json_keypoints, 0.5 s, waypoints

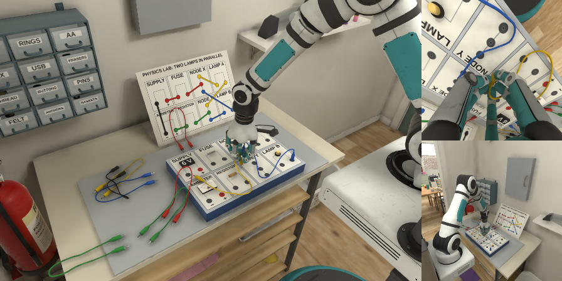R 488 206 102, 0 0 -100, 17 99 0, 12, tips 0 -14 146, 20 -7 151, 8 11 147, -8 11 147, -14 -4 147. Base. Camera -129 710 811, 66 -41 -63, -52 -85 1
{"arm": {"points": [488.2, 205.9, 221.6, 485.3, 190.0, 101.6, 490.7, 221.6, 101.6], "thumb": [0.0, -14.3, 146.5], "index": [19.9, -7.2, 151.2], "middle": [7.9, 11.3, 146.6], "ring": [-8.2, 11.4, 146.6], "little": [-13.6, -4.5, 146.7]}, "base": [0.0, 0.0, 0.000]}

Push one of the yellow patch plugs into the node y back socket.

{"arm": {"points": [488.2, 205.8, 221.6, 486.3, 195.9, 101.6, 489.6, 215.6, 101.6], "thumb": [0.0, -0.4, 142.9], "index": [-2.6, 1.4, 139.8], "middle": [-0.7, -0.9, 141.3], "ring": [1.1, -1.7, 140.4], "little": [2.7, 0.5, 140.3]}, "base": [0.1, -0.1, 0.000]}
